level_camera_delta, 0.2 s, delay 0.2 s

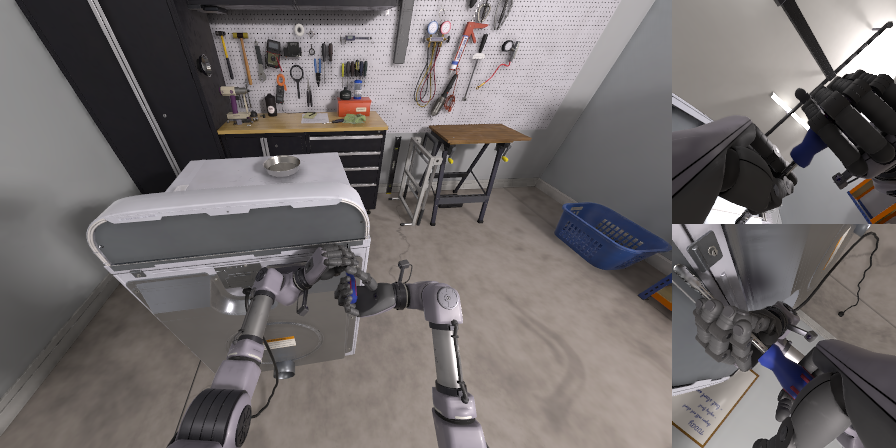R 6 439 316, -76 -65 -3, -65 76 2, 16, tips 20 6 124, 20 33 103, 5 41 97, -10 35 95, -26 37 95. L 48 479 403, 98 3 18, -3 100 0, 0, tips 14 -46 122, 21 -51 126, 5 -48 124, -11 -51 121, -29 -53 108. Base. Head 0 40. Camera 1385, 0 64 77, 100 0 0

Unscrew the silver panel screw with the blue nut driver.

R551472508487503597501t500500500i500499498m500500500r500500499l501494494 L497502502500499500501t507463476i498527485m500509495r500504498l499500500 B500500500
